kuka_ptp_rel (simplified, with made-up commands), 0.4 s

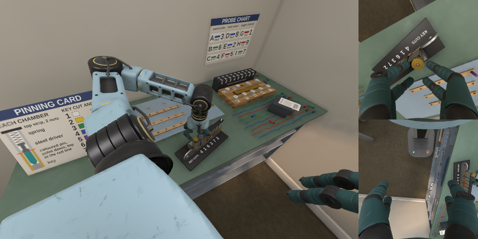R joints 128 29 -82 115 132 -98 2, 282 -43 406, 0 0 -100, 0 100 0, 112, tips 19 -66 131, 19 66 131, -19 66 131, -19 -66 131. L joints 16 93 -27 136 -101 82 -164, 336 333 141, 5 7 -100, -86 51 0, 30, tips 19 23 131, 19 -24 131, -19 -17 129, -19 17 129. Torso joints 768. Base. Head 59 47. Camera 93 70 618, 35 58 -73, 86 -51 0

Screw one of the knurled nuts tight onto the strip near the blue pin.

L: PTP_REL {A1 0.24, A2 0.35, A3 0.04, A4 0.21, A5 0.87, A6 1.03, A7 13.33}
L: GRIP(29.8)
L: SET_index({index_x 0.0, index_y 1.6, index_z -0.3})
L: SET_middle({middle_x 0.0, middle_y -2.3, middle_z 1.0})
L: SET_ring({ring_x 0.0, ring_y 1.2, ring_z 0.5})
